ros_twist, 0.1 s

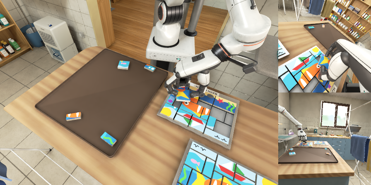R 556 108 46, 17 0 -99, 7 -100 1, 28, tips 23 33 155, 24 100 157, 9 64 89, -14 61 80, -31 60 72. Base. Camera 951 10 526, -61 -13 -78, -20 98 0

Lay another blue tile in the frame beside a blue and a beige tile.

twist: {linear: {x: 0.036, y: 0.162, z: -0.001}, angular: {x: -0.03, y: 0.01, z: 1.32}}
gripper: {position: 0.013}
thumb: {thumb_x: 0.000, thumb_y: 0.000, thumb_z: 0.000}
index: {index_x: 0.000, index_y: 0.000, index_z: 0.000}
middle: {middle_x: 0.000, middle_y: 0.000, middle_z: 0.000}
ring: {ring_x: 0.000, ring_y: 0.000, ring_z: 0.000}
little: {little_x: 0.000, little_y: 0.000, little_z: 0.000}
cmd_vel: {linear: {x: 0.000, y: 0.000}, angular: {z: 0.00}}
